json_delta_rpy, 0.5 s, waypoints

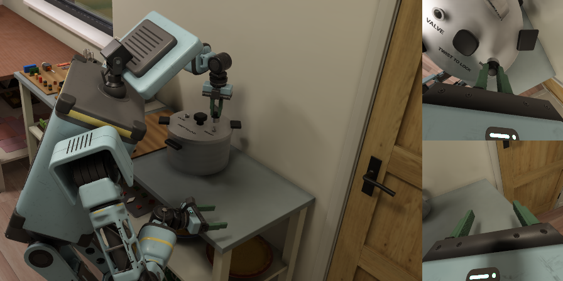R 430 -67 64, 93 29 -20, 30 -96 -2, 86. L 468 349 251, 1 0 -100, 94 -35 1, 19. Base. Camera 171 -1316 1082, 15 86 -49, 99 -13 7

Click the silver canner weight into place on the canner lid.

{"right": {"position": {"x": 0.2, "y": -0.1, "z": 0.0}}, "left": {"position": {"x": -1.8, "y": -6.8, "z": -18.6}, "rotation": {"roll": 0.0, "pitch": 0.0, "yaw": -0.1}, "grip": 0.09}, "base": {"forward": -0.1, "left": 0.1, "turn_left": 0.0}}
